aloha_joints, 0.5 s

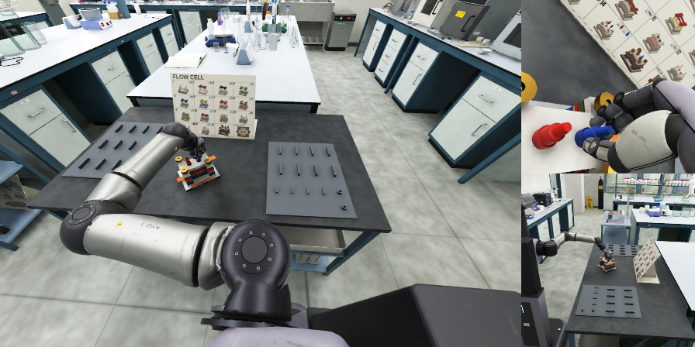R joints 90 1 -86 98 97 -51 -8, 343 -583 107, 4 1 -100, -6 -100 -1, 6, tips 14 29 104, 21 50 105, 5 45 105, -8 36 47. Torso joints 711. Base. Head -86 49. Camera 57 -80 601, 5 -66 -75, -100 -7 0
[1.576, 0.024, -1.507, 1.712, 1.694, -0.883, -0.135, 0.07, 0.014, 0.029, 0.104, 0.021, 0.050, 0.105, 0.005, 0.045, 0.105, -0.008, 0.036, 0.047, 0.711, 0.000, 0.000, 0.000, -1.499, 0.852]

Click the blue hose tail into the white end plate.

[1.576, 0.025, -1.507, 1.712, 1.694, -0.883, -0.136, 0.32, 0.013, 0.020, 0.104, 0.020, 0.058, 0.106, 0.005, 0.057, 0.105, -0.008, 0.034, 0.052, 0.711, 0.000, 0.000, 0.000, -1.498, 0.851]
